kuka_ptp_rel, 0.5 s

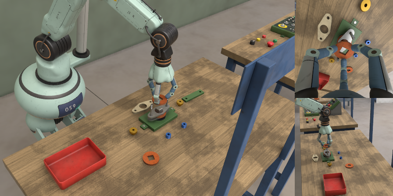R joints -10 17 92 -2 60 19, 480 89 114, 1 1 -100, 99 -14 1, 42, tips 0 -27 145, 26 15 146, -26 14 146. Torso joints 190. Base. Camera 971 -649 791, -47 63 -61, 78 62 5

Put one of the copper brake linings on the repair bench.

PTP_REL {A1 5.64, A2 -8.38, A3 8.70, A4 1.21, A5 -0.42, A6 -6.12}
GRIP(27.3)
SET_thumb({thumb_x 0.0, thumb_y 4.9, thumb_z -2.1})
SET_index({index_x -5.5, index_y -3.1, index_z -3.0})
SET_middle({middle_x 5.1, middle_y -3.1, middle_z -3.5})
